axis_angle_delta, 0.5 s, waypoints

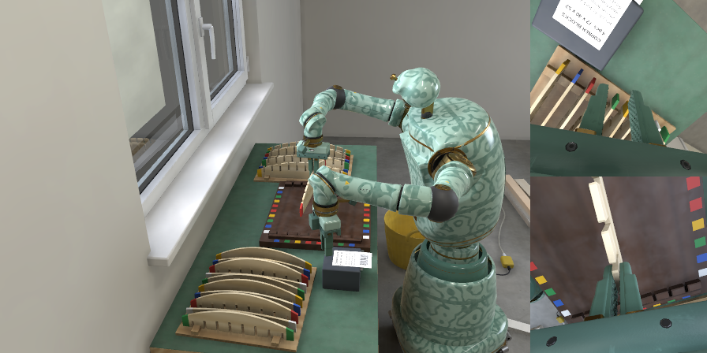R 533 -35 162, 0 0 -100, 95 -31 0, 5. L 534 439 165, -1 1 -100, -20 98 1, 25. Base. Camera 654 1621 1001, 3 -89 -45, -100 0 -6

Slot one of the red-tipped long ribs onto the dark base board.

right position: -0.1 3.1 -3.6; rotation: 0.05 -0.04 1.00 7.7; gripper: 0.0
left position: 0.0 0.0 0.0
